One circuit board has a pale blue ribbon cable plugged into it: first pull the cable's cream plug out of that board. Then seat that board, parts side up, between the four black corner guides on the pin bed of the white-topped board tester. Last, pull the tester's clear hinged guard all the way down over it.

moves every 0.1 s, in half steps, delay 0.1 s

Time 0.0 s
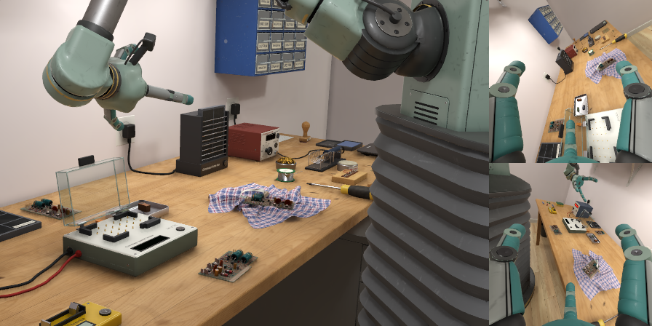C514 R593540592417524450453518587142t500418647i571541647m429541647e687560580 L457536527528521594595510470142t500582647i571459647m429459647e471465496

R504498499 L504496499
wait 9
Rt500508503i497498502m503498502
Rt500537510i482491507m517490507
Rt500569507i462482510m536479510
Rt500590489i452477507m546473507
Rt500576476i457479502m541475502
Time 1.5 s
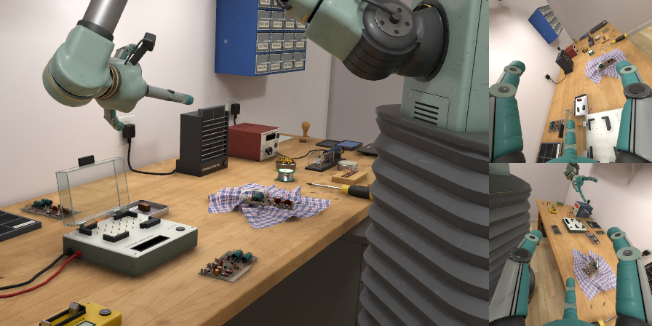C514 R593540592417524450453518587100t500454657i555533653m444532653e687560580 L457536527528521594595510470142t500582647i571459647m429459647e471465496

Rt500544479i474486499m525485499
Ri493496499m507496500
Rt500505496i499499499m502499499
Rt500494504i494495492m505497491
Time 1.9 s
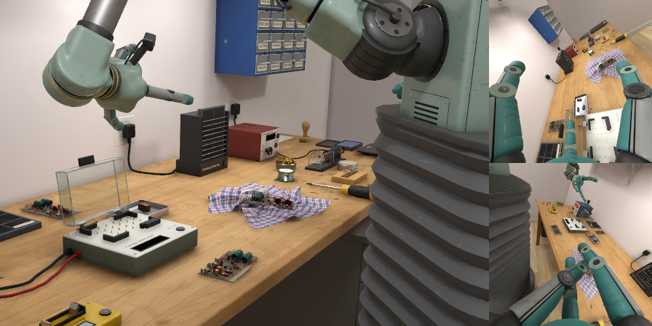C514 R593540592417524450453518587032t500529634i516514656m481510657e687560580 L457536527528521594595510470142t500582647i571459647m429459647e471465496

Rt500480511i496494474m507497474
Rt500473513i499495459m501500458
Rt500481508i508502463m495503465
Rt500486506m496505476
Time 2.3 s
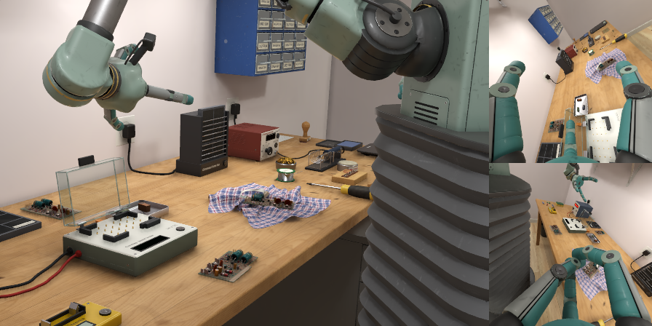C514 R593540592417524450453518587014t500516640i514505627m486505626e687560580 L457536527528521594595510470142t500582647i571459647m429459647e471465496

Rt500492503i503503492m497503493
Rt500495501i502501497m498502497
R501498497m499501497 Lt500499500i499500500m501501500
R494504500497502497500 L505500502498500505500t500491500i492505500m508505500
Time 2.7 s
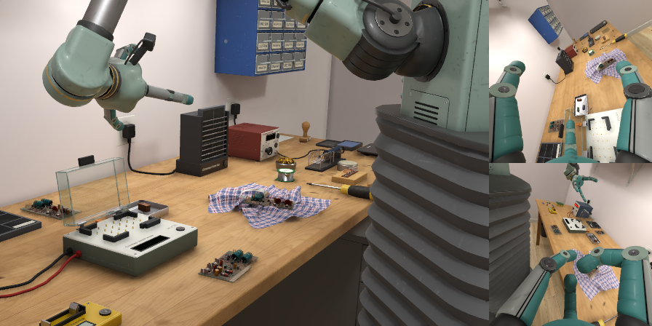C514 R593540592417524450453518587010t500501646i516509610m484509610e687560580 L457536527528521594595510470142t500582647i571459647m429459647e471465496

R481512505493504492500 L511504511497502514500t500488500i490506500m510506500
R466524513487508483500 L517508523492504524500t500489500i490506500m510505500
R452534520483512477500 L522512535489506532500t500492500i491505500m510505500
R445544523479514474500 L526516540484506538500t500494500i490506500m510505500
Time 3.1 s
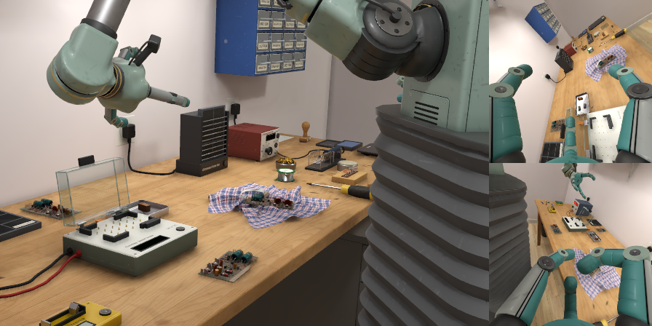C514 R590542593417526451456523587009t500500647i516509609m484510608e685560581 L458537529527525593594516469124t500570647i561465647m439465647e472464499

R439548525479516472500 L528518541481508541500t500495500i490506500m509506500
R438548523478518470500 L527516537479508540500t500495500i490505500m509506500
R438546521478520470500 L526514535478508538500t500493500i490506500m510506500
R438546521478520470500 L525512531478506538500t500492500i490506500m510506500
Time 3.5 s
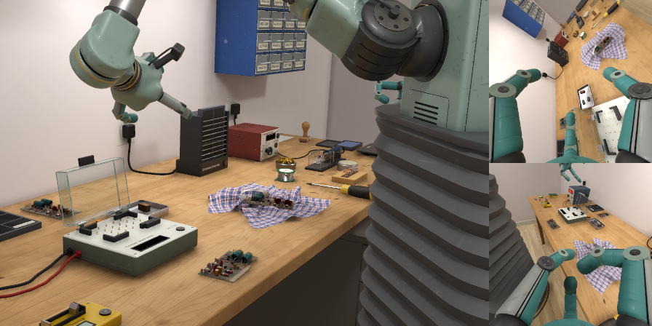C514 R579551598418534454470541586009t500500647i516509609m484510608e677560584 L462541536523541588586534462102t500563647i549472647m450471647e478460514

R438548521479520472500 L525512531476506539500t500491500i490506498m510506498
R438548521479520472500 L522512530474508538500t500492500i490506493m510506493
R439548521479522474500e437500509 L522512530473508536500t500492500i490506489m510506489
R439548521481524473500e436500505 L522512530473508536500t500492499i490506488m511506488
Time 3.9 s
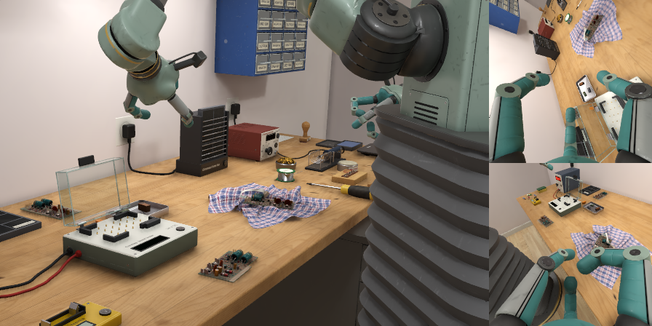C514 R566561603420544459491559580009t500500647i516509609m484510608e665559587 L466545543514560579572548451071t500551647i535480643m465480643e492459535

R439548519481524473500e433500504 L522512530473508536500t500489493i496502494m504502494
R438548517481524473500 L522512530472510534500t500488490i497502496m504502496
R438550517479524474500 L522512530472510534500t500487488i497501499m503501499
R438550517480526475500 L523512532472512534500t500490494i499500500m500500499e603540587
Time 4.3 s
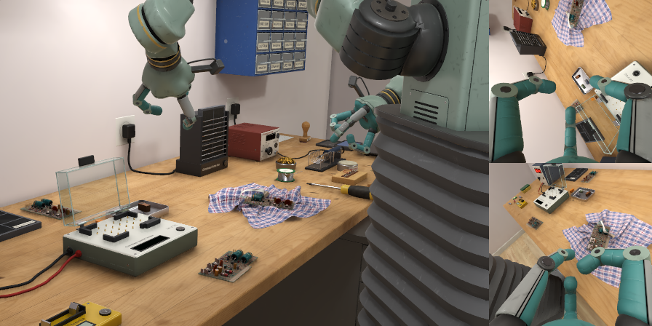C514 R554571607423553464513568572009t500500647i516509609m484510608e653559587 L469548548503574567558553438051t500537639i527484633m473484633e507463552

R437550515482528475500 L523514532472512534500t500493499i490506495m510506495
R439550514483528477500 L523514534474514533500t500503502i499501500m501501500
R438550512483528477500 L525516533473514531500t500501497
R440550510483528477500 L526518535473518531500t500499497
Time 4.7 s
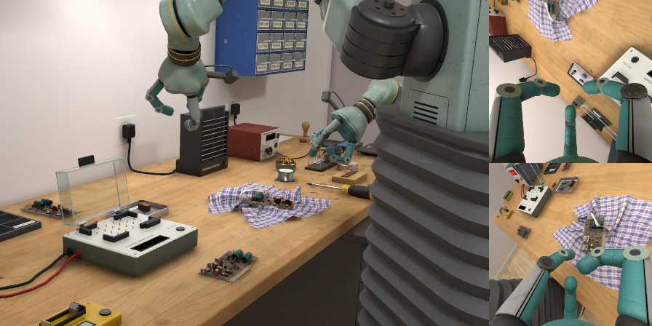C514 R543581610426560470535573559009t500500647i516509609m484510608e641558586 L472551554491584553542552425039t500532636i522487632m478487631e526472566

R439552508483530477500 L527520537473520531500t500493496i492505495m508505495
R438552506483530477500 L528522541475522531500t500487494i482510488m518510488
R439554504482532479500 L529526543476524528500t500498499i499501499m501500499
R442552500484530480500 L530528546478528526500t500504502i509495505m491495505
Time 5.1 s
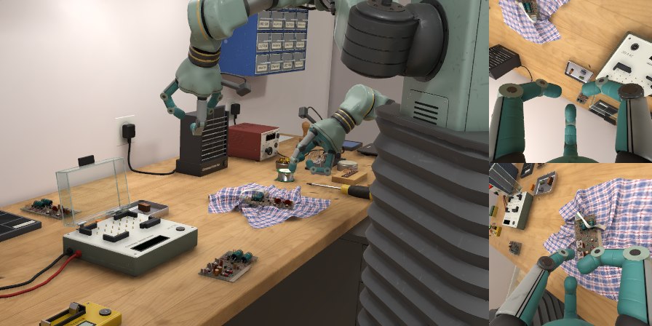C514 R531591612430567475555572543009t500500647i516509609m484510608e627555584 L476556561481589541522544413019t500522630i513492626m487492626e547485574

R445552497485530482500 L531532548479532525500t500507503e592554511
R454544496487526483500 L533534549484536521500e565496497
R464536494491522486500 L534536551487540518500e538452488
R479522495495514491500 L535534553490542512500e518444487
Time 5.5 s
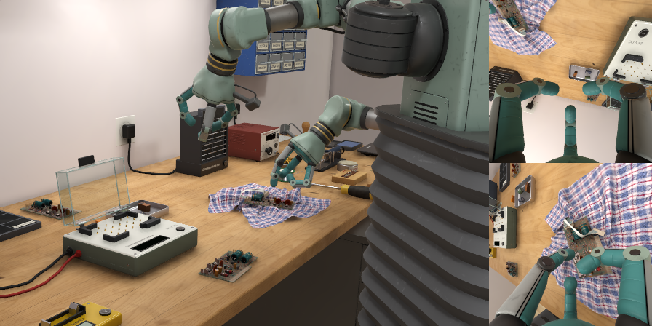C514 R523600612434572480567569527009t500500647i516509609m484510608e617553580 L481561568475591534501536407040t500529633i524486633m476486632e558491575

L536536555491544510500e512468491
L536538555493544505500e504498499
R503496497 L533540554494544500500e500516504
R503496497 L532540552490544497500e496524506
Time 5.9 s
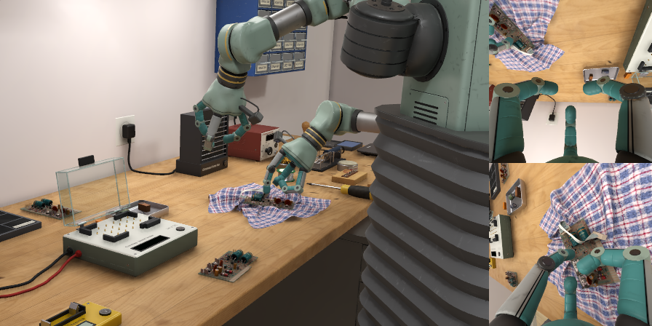C514 R520603612436574482571567521009t500500647i516509609m484510608e612551579 L487569580480591535471529409042t500529633i525486633m475486633e561484573

L529540549490544495500e492524507
L528540547488544496500e489524506
L528540545485542495500
L528540545481540494500
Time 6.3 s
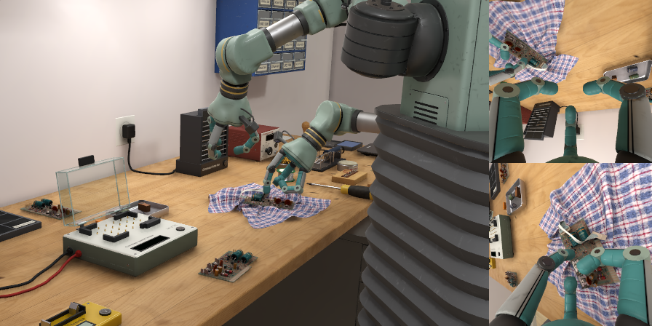C514 R519603612436574482571567521009t500500647i516509609m484510608e612551579 L492576588490594534450525417042t500529633i525486633m475486633e560487574

L527538543479540495500
L524538542479538495500
L524538540477538496500
L524540540477538496500
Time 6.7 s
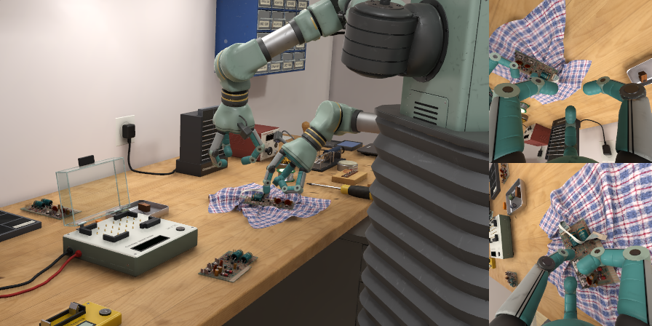C514 R519603612436574482571567521009t500500647i516509609m484510608e612551579 L497584596501597523432517429042t500529633i525486633m475486633e558492575

L524538540475538496500
L523540538477538496500
L525542538478538498500
L522544537478538500500
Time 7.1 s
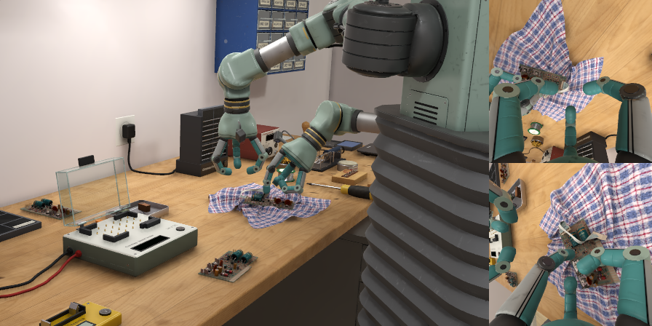C514 R519603612436574482571567521009t500500647i516509609m484510608e613551579 L501593604507600505415509448042t500529633i525486633m475486633e554502576

L524544536480538499500
L520538531483534500500
L517532523487526499500
L512520515494518500500
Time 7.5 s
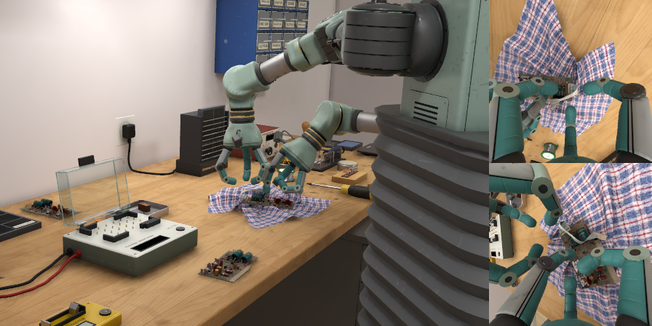C514 R519603612436574482571567521009t500500647i516509609m484510608e613551579 L505601610507599490406504467042t500529633i525486633m475486633e550511576

L507508506497508499500
hold
hold
hold
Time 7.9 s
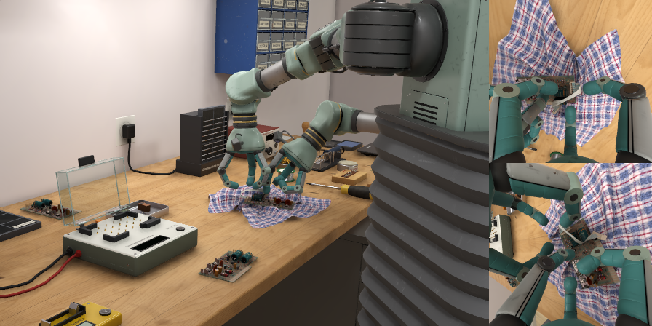C514 R519603612436574482571567521009t500500647i516509609m484510608e613551579 L506603612507599488404504472042t500529633i525486633m475486633e549513576

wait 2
L503496497
R505492496 L504494494
R506492493
hold
R505496496
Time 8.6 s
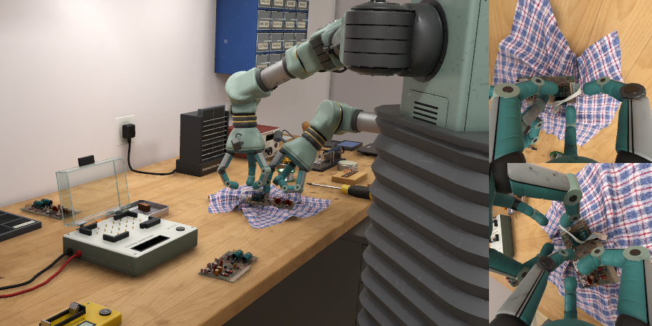C514 R520603612436574482571567521009t500500647i516509609m484510608e613552579 L506603611507599488404504472042t500529633i525486633m475486633e550512576

hold
hold
hold
R503506497
R502520495
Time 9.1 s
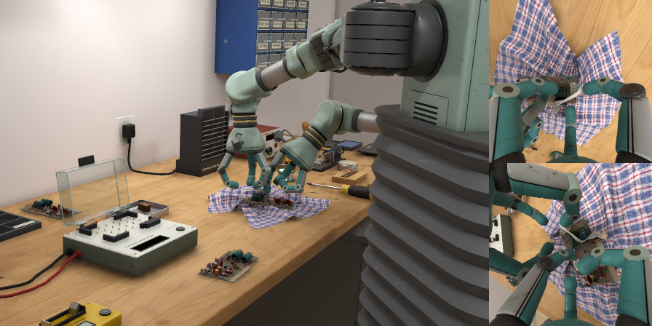C514 R520603612436574482571567521009t500500647i516509609m484510608e613552579 L506603611508599488404504472042t500529633i525486633m475486633e550512576

R504528492
R504524492
R505518496
R504514499
